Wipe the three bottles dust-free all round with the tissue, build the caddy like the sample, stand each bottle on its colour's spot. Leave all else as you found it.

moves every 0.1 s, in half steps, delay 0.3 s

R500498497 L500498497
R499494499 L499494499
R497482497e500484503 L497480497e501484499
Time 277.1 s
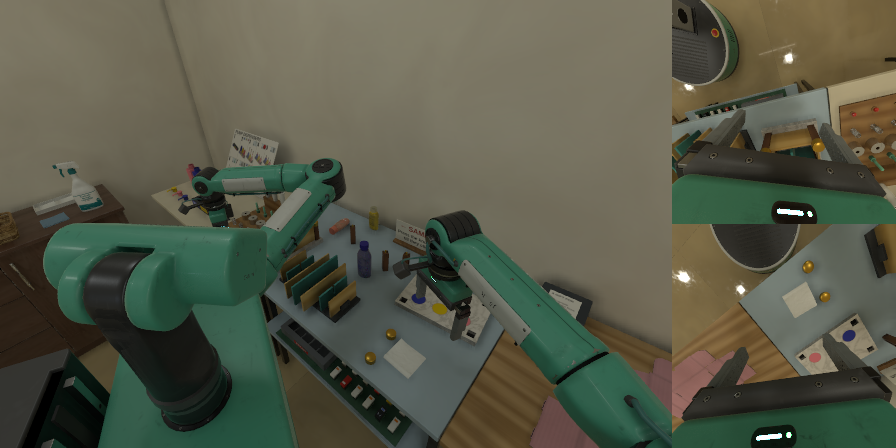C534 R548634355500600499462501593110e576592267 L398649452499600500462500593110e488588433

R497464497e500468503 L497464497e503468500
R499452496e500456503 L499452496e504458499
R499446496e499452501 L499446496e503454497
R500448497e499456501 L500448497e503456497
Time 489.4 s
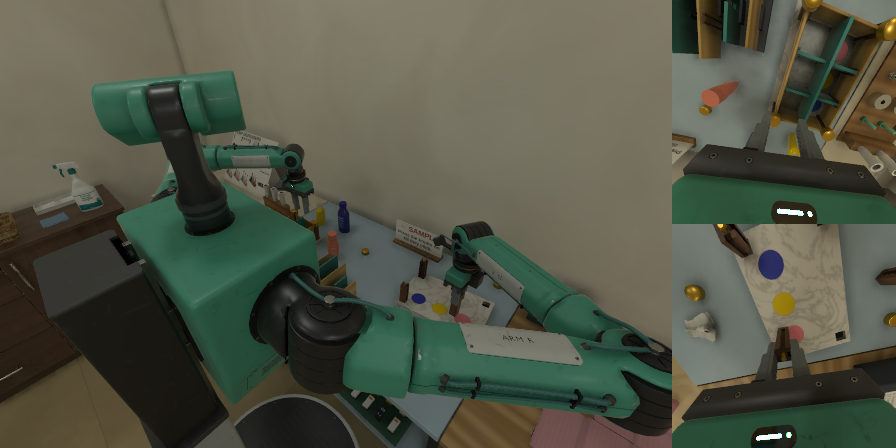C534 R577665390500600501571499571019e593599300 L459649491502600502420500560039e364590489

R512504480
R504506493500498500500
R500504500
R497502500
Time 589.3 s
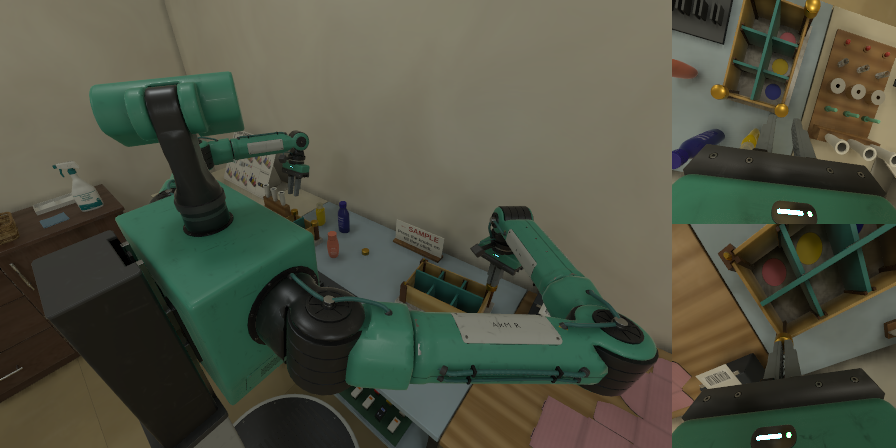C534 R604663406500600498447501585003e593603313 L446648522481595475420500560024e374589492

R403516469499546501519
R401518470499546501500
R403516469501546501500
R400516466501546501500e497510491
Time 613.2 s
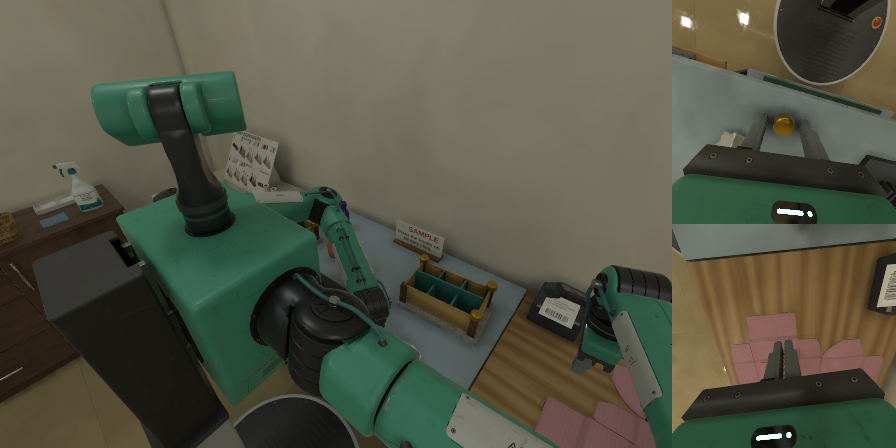C534 R613648332500600500561500579004e572590248 L514690364500600501419500559048e482618450

hold
hold
L505470517
L516444534
L530442554
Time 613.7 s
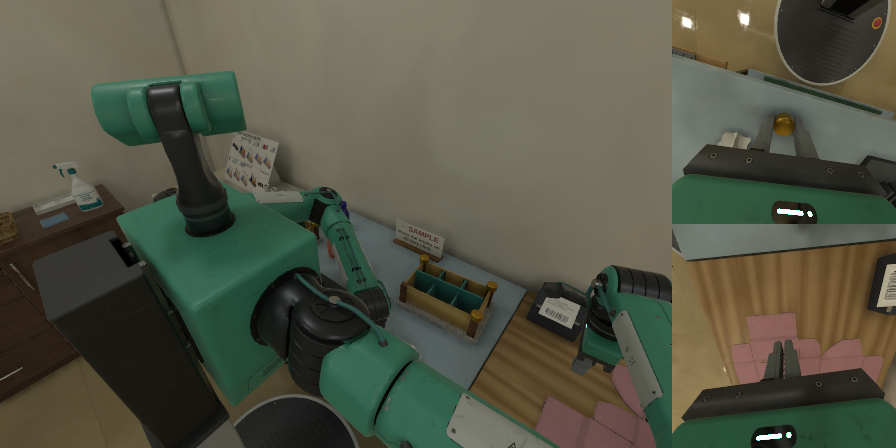C534 R613648332500600500561500579004e572590248 L514690364500600500419500559029e482618450

L541452569
L545456576e478460541
L544458577e480460536
L547458577
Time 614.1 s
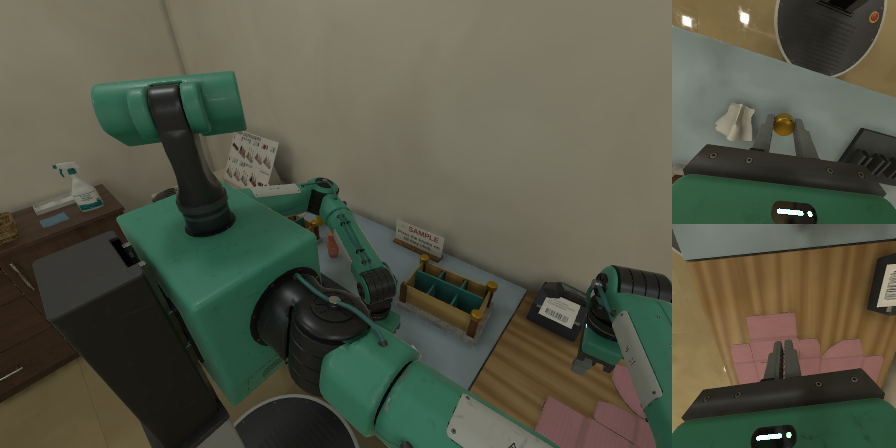C534 R613648332500600500561500579004e572590248 L519680373500600500419500559029e480612455

L547458577
L544456577
L544458577
L540464567e488476514
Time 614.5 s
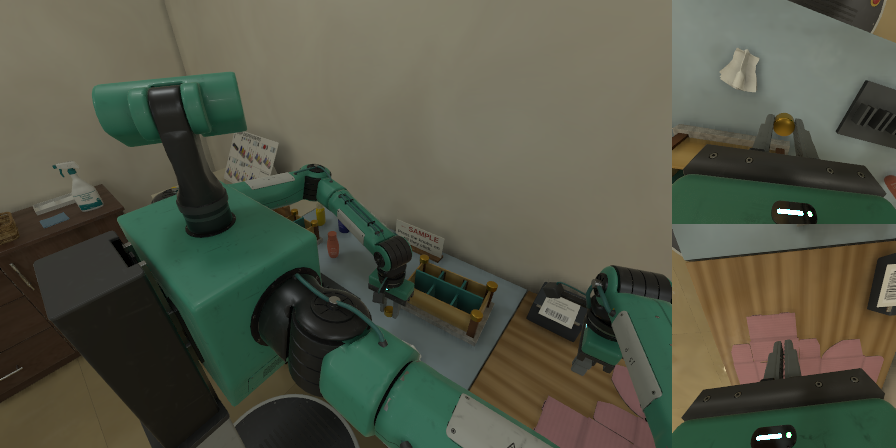C534 R613648332500600500561500579004e572590248 L530671390500600500419500559029e475604463

L534468556e493476510
L523478541
L514488529
L507496516
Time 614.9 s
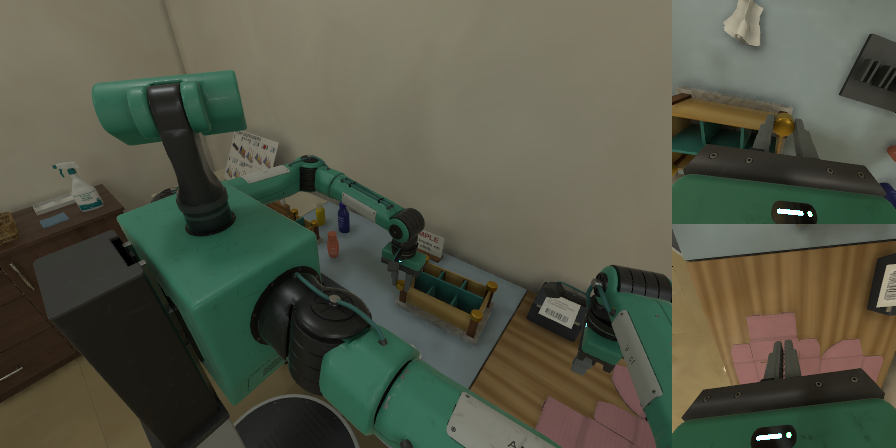C534 R613648332500600500561500579004e572590248 L540663406500600500419500559029e471599468

L500504506
L497504500
hold
hold
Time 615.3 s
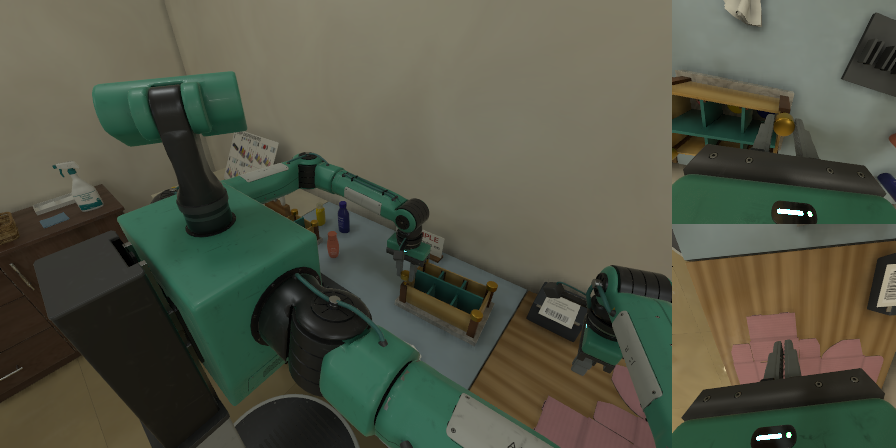C534 R613648332500600500561500579004e572590248 L543661412500600500419500559029e470597469

L497516500500498500500
L499534501
L499538501499498499500
L499530501
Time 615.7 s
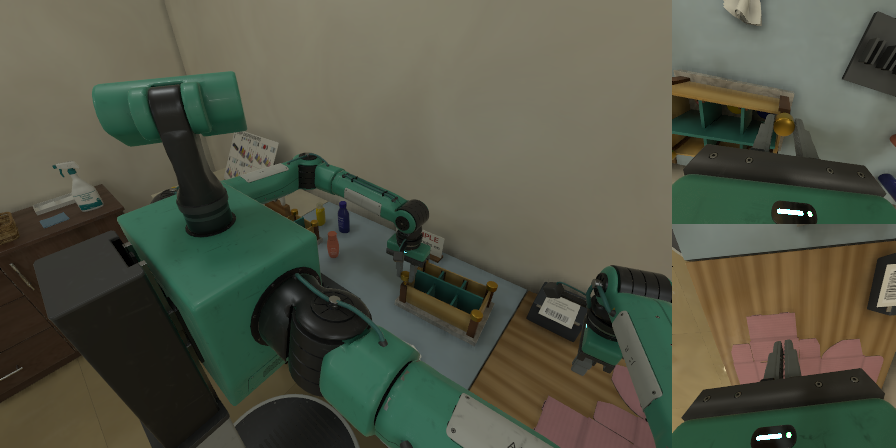C534 R613648332500600500561500579004e572590248 L543662412500600500419500559029e470597469

L497516500
hold
hold
hold
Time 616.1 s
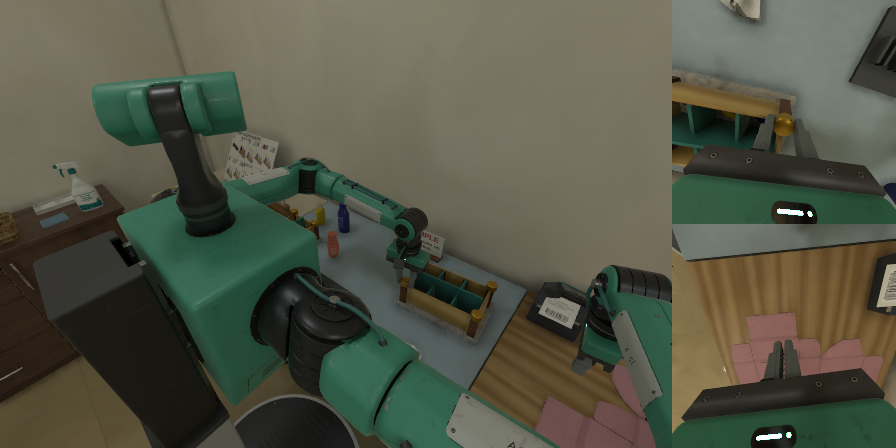C534 R613648332500600500561500579004e572590248 L543668412500600500418500558029e470601469

L497512500500500500514
hold
hold
hold
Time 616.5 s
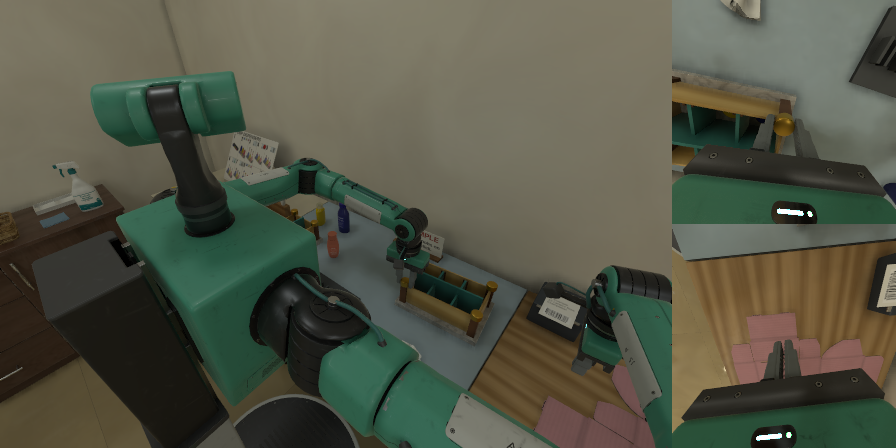C534 R613648332500600500561500579004e572590248 L543669412500600500418500558031e470601469

L499504499
L497480497
L497456497e503474500
L497462497e503476500
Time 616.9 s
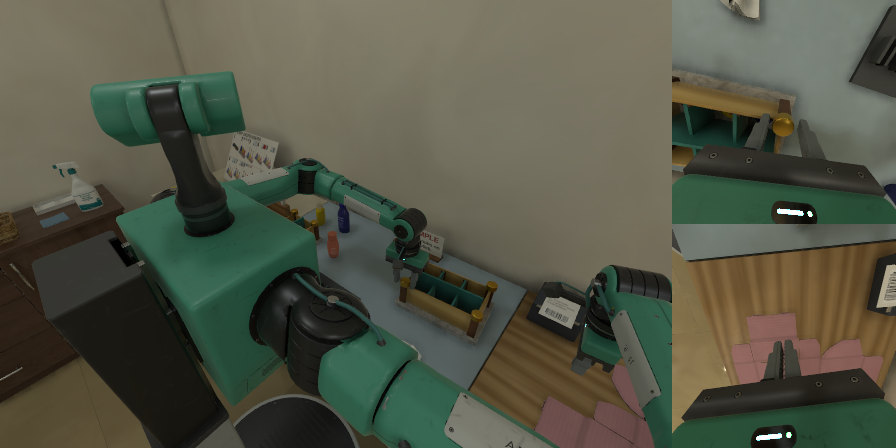C534 R613648332500600500561500579004e572590248 L543669412501600500418501558042e470601469

L496484499499500501500e506488497
Le501502499
L497496500500500500500
hold
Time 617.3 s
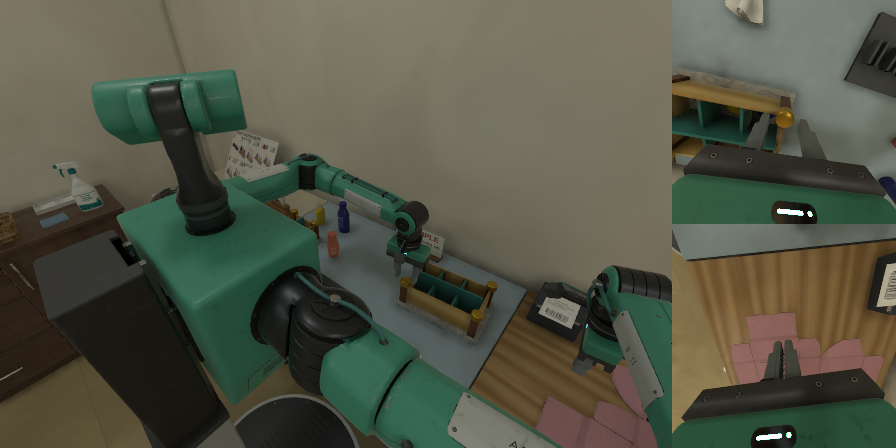C534 R613648332500600500561500579004e572590248 L543663411500600500418500558043e470598469

L497500500500500500464
L497498500
hold
L497498500
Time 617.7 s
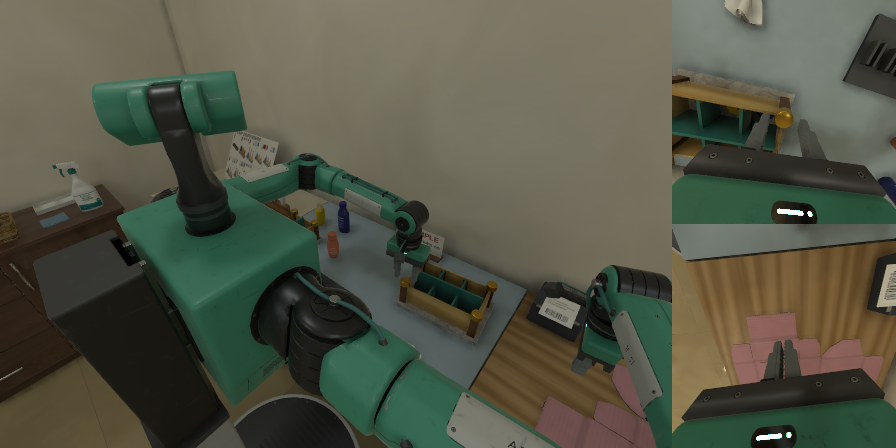C534 R613648332500600500561500579004e572590248 L543663411500600500418500558043e470597469

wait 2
L497500500
L497514500
L497528500
L497534500
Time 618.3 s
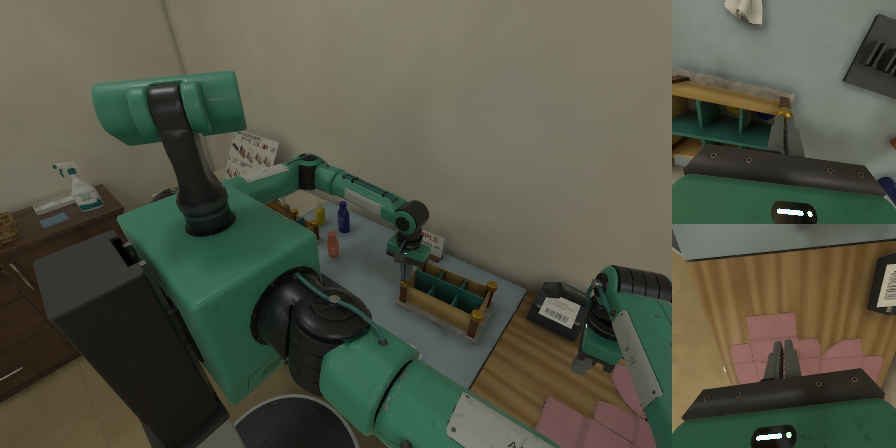C534 R613648332500600500561500579004e572590248 L543663412500600499418500558003e470598469

L496548501
L496548501
hold
L497548503
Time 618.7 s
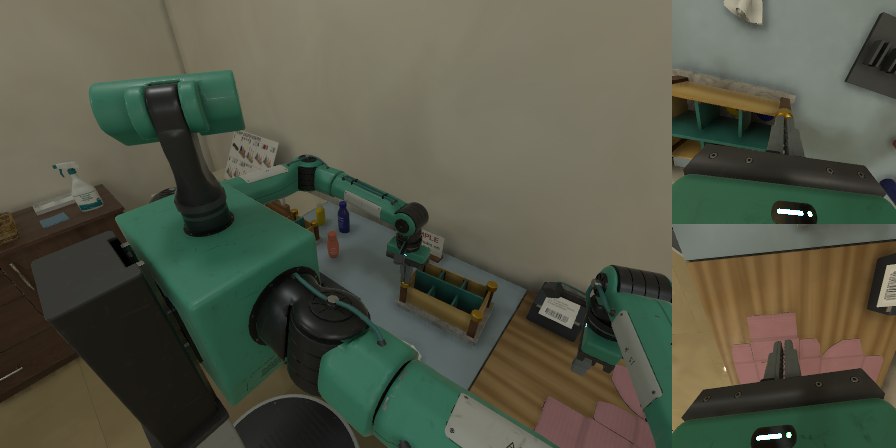C534 R612647332500600500561500579004e572590248 L543664411501600500418501558003e470599469

hold
hold
L496524501
L493502504
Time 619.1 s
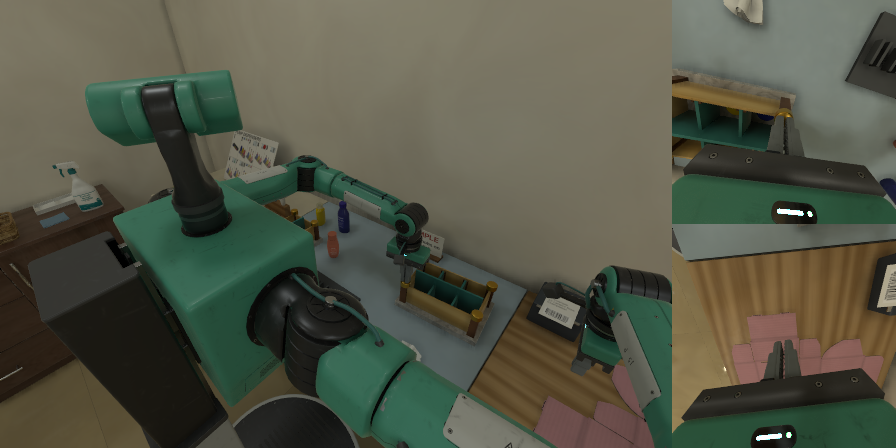C534 R613648332500600500561500579004e572590248 L544664411501600500418501558003e471599469

L487482524
L474466548501500499540e467474532
L461466569501500499540e448476544
L455480586500500500540e440484547
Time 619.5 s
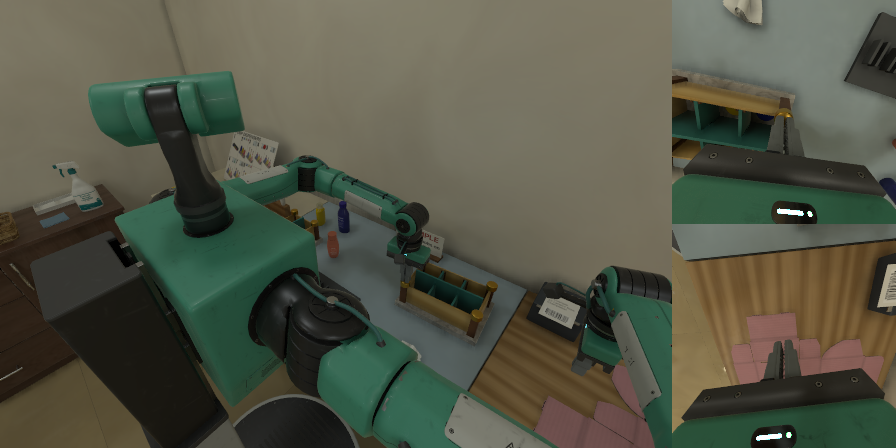C534 R613648332500600500561500579004e572590248 L543664412499600500418500558003e470599469

L456490593
L458492594
L459490593
L456490593
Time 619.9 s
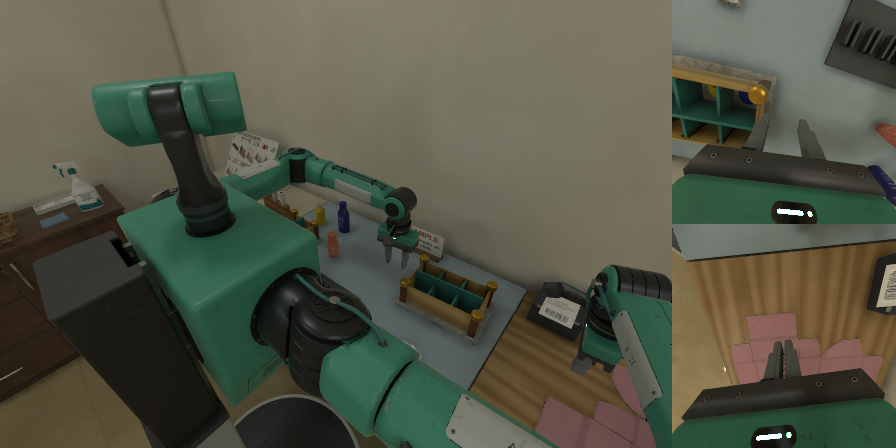C534 R613648332500600500561500579004e572591248 L537659426500600500418500558049e460595478

L455490591e430490531
L456490593e436488526
L456490593e436490523
L456492593
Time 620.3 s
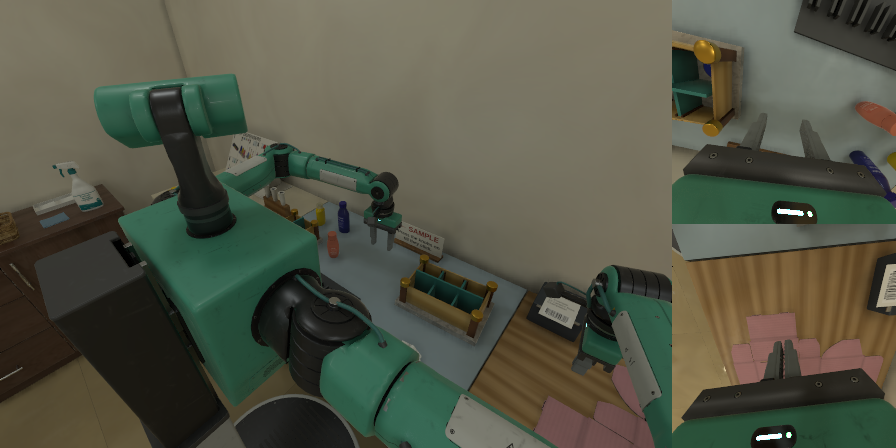C534 R613648332500600500561500579004e572591248 L528657447500600500418500558049e444594487

L458492591
L458490591
L456492593
L456490593e455492508
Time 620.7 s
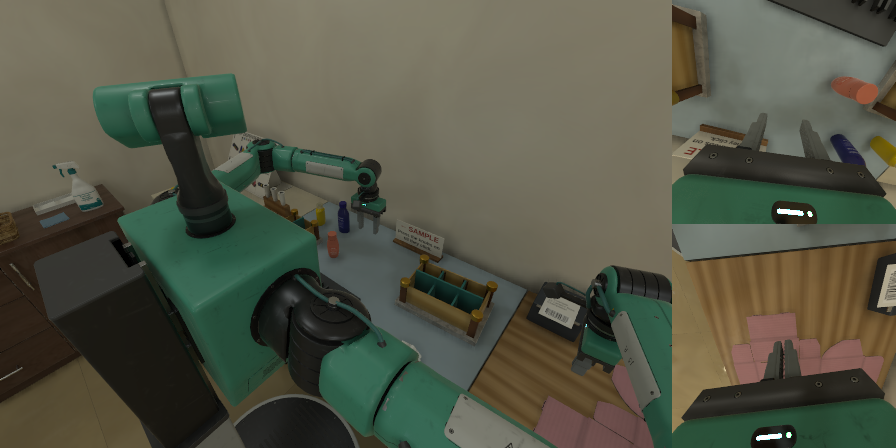C534 R613648332500600500561500579004e572591248 L518655468500600500418500558049e429592493

L458490591e456488506
L459490593
L456492593
L458492588
